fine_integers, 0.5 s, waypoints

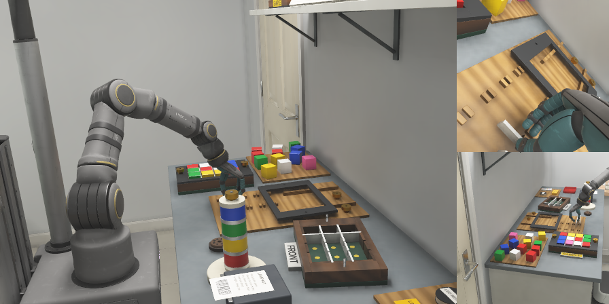R 400 346 962, -20 0 -98, 98 -1 -20, 13, tips 13 27 104, 18 52 106, 4 52 105. Base. Camera 221 -982 1493, 13 95 -28, 99 -16 -7
40027,34578,96191,-21198,-21086,2211,1302,1272,2662,10431,1811,5222,10573,359,5225,10545,0,0,0

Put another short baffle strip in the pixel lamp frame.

40032,34579,94609,-21201,-21086,2204,1332,1266,2660,10427,1810,5272,10577,362,5232,10542,7,-87,0
